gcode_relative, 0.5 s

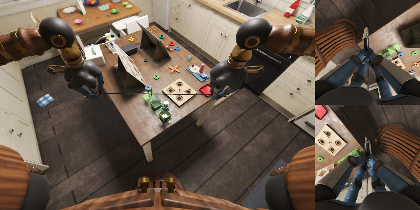R 480 -270 437, 0 0 -100, -71 71 0, 0, tips 0 -8 181, 8 0 183, -1 10 184, -10 0 184. L 480 281 439, 0 0 -100, 70 71 0, 0, tips 0 8 183, 10 -4 184, -3 -6 182, -12 3 182. Base. Head 0 57. Camera 105 -1 937, 54 0 -84, 0 -100 0

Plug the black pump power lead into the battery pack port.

T1 G91 G1 X0.2 Y0.9 Z0.1
T2 G91 G1 X0.1 Y0.9 Z-0.2
M100 (base) 1.3 143.3 -12.0
